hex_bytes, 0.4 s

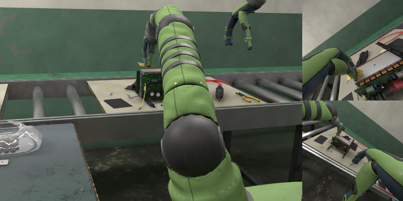R 306 141 1266, 0 100 0, -30 0 96, 118, tips 15 -28 141, 23 110 144, 6 110 144. L -2 265 1548, -9 96 26, 28 28 -92, 0, tips 15 -37 146, 23 -49 143, 5 -51 144. Camera 1184, 1 27 96, 100 -3 0

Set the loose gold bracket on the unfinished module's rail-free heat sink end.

8008008008008008000008008008008008008008008008007F3806801800800800FFF800800800800800800800800800
